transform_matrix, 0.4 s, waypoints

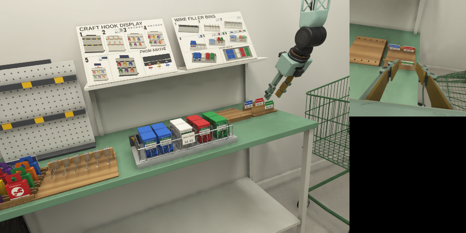R 730 149 112, 57 1 -82, 0 -100 -1, 63. Base. Camera -180 981 425, 91 -26 -32, -31 -94 -12
matrix: 0.822 0.002 0.570 0.730 -0.005 -1.000 0.010 0.149 0.570 -0.011 -0.822 0.112; gripper: 0.063
base: 0.000 0.000 0.000

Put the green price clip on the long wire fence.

matrix: 0.818 -0.005 0.576 0.745 -0.005 -1.000 -0.002 0.151 0.576 -0.001 -0.818 0.070
